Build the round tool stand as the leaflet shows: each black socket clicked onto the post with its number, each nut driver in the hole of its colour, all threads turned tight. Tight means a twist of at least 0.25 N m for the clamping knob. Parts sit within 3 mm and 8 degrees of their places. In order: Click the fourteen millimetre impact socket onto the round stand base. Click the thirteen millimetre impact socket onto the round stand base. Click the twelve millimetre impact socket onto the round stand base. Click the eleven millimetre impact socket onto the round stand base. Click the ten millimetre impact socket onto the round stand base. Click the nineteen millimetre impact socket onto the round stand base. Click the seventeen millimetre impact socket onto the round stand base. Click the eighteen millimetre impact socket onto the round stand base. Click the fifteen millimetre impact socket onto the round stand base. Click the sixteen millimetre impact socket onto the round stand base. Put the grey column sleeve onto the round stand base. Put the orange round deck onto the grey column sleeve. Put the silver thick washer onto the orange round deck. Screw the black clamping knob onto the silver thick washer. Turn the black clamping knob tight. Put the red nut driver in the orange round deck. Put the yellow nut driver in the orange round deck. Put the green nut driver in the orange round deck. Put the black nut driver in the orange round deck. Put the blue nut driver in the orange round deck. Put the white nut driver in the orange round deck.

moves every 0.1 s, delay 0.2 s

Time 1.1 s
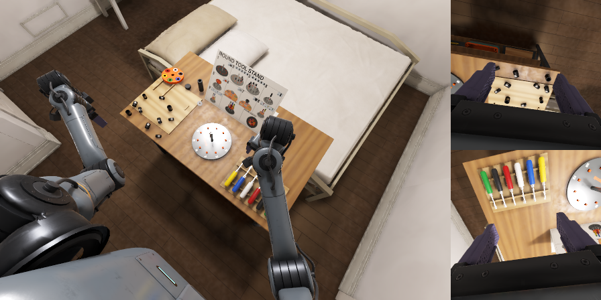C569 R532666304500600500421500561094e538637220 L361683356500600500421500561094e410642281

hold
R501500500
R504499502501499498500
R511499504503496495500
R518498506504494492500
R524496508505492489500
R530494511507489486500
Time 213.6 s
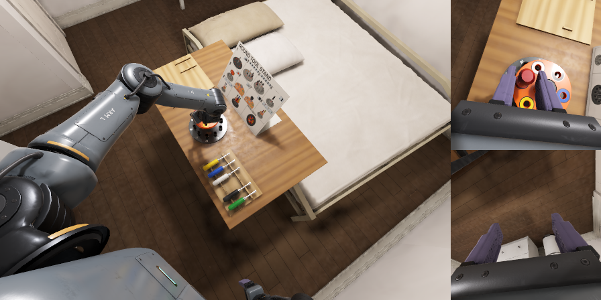C569 R520715189476597494526500403080e603614167 L467710380461577551579500561034e448599328

L501479497498498498500
L502480490494494495500
L503489480489486491500
L505497472486480486500
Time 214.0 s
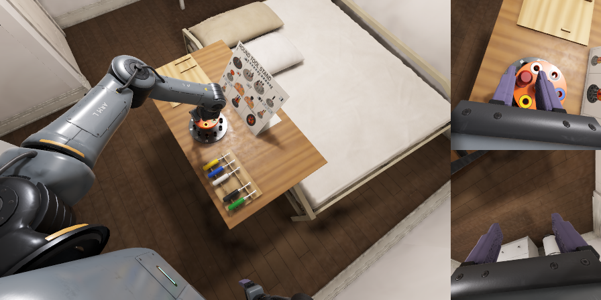C569 R520715189476597494526500403080e603614167 L467702379463580547578499563034e443593331

L506503466484477482500
L506506464485476479500
L507508464487475477500
L508509464488475476500
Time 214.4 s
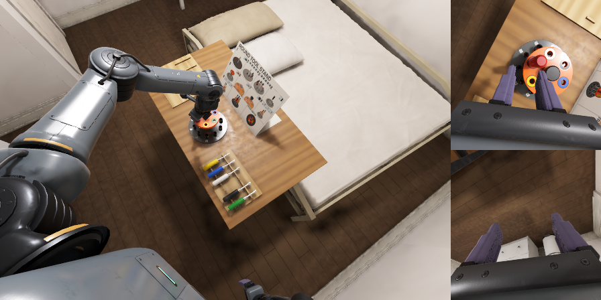C569 R520715189476597494526500403080e603614167 L469701366473594519555499583034e431592331

L508510465490475475500e451502490
L508511467493476475500
L507513468496477475500
L507514470498479476500
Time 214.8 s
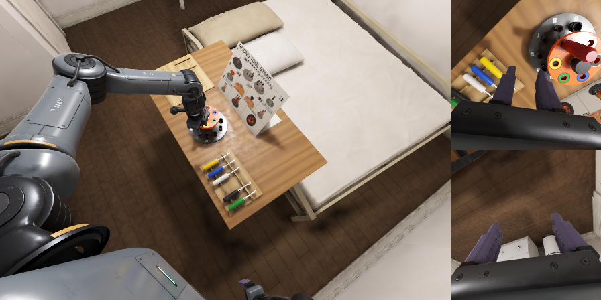C569 R520715189476597494526500403080e603614167 L473705351505600499521500598034e411593327

L506514473500480478500
L506514476502481480500
L506515477503483481500
L505517478504484482500
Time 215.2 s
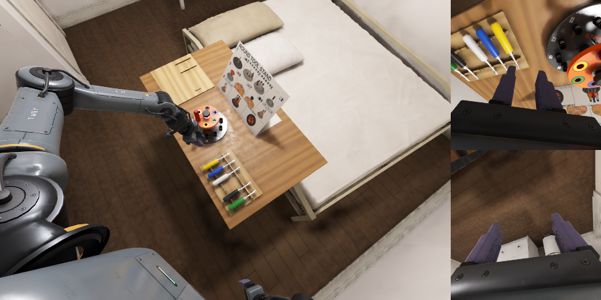C569 R520715189476597494526500403080e603614167 L476711339537593504489500599034e395596319

L504519479505484483500
L504522479505484484500
L504527480506485485500
L502531482507486487500e514542480
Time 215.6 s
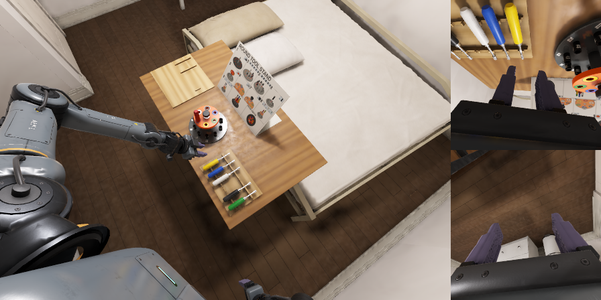C569 R520715189476597494526500403080e603614167 L478718329557580521466500594034e391605312

L501535485506489490500
L501533489505492493500
L500527493503496496500
L500518497
